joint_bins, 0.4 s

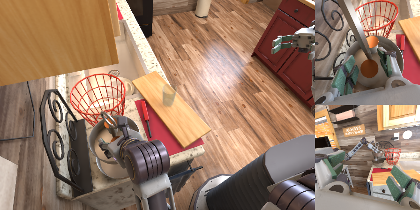R joints 42 21 -10 109 -62 87 -12, 462 -57 371, -28 96 -7, 89 23 -41, 112. L joints -43 51 77 132 -114 85 21, 388 620 227, 66 27 -71, 38 -93 1, 62. Torso joints 347. Camera 123 589 742, 55 -22 -81, -33 -94 4

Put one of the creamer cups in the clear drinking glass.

128 128 128 128 128 128 128 255 128 128 128 128 128 128 128 87 128
